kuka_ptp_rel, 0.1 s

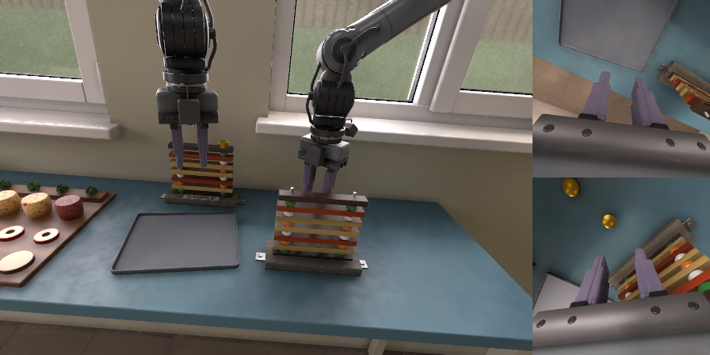R joints 82 2 -126 93 -54 -9 36, 363 -4 129, 0 0 -100, -59 -81 0, 36. L joints 72 60 -103 134 -75 -26 0, 276 252 223, 0 0 -100, 32 -95 0, 30. Torso joints 557. Base. Camera -188 110 429, 89 0 -45, 4 -100 6

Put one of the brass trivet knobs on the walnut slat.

R: PTP_REL {A1 -1.28, A2 0.20, A3 0.06, A4 -1.66, A5 0.39, A6 -0.75, A7 -5.78}
L: PTP_REL {A1 0.10, A2 -0.03, A3 0.05, A4 0.10, A5 -0.12, A6 0.10, A7 0.15}
SET_torso({t1 -0.9})
